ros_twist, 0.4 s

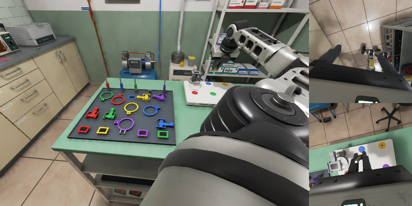R 184 -786 1005, 22 -37 -90, -87 -50 0, 12. L 420 358 1069, 0 0 -100, 0 -100 0, 110. Base. Head -55 40. Camera 89 -70 1284, 44 -63 -64, -82 -57 0

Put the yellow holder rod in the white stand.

right_twist: {linear: {x: -0.148, y: -0.133, z: -0.086}, angular: {x: 0.00, y: 0.01, z: -0.02}}
right_gripper: {position: 0.000}
left_twist: {linear: {x: 0.000, y: 0.000, z: 0.000}, angular: {x: 0.00, y: 0.00, z: 0.00}}
left_gripper: {position: 0.110}
cmd_vel: {linear: {x: 0.000, y: 0.000}, angular: {z: 0.000}}
head: {pan: 0.00, tilt: 0.00}
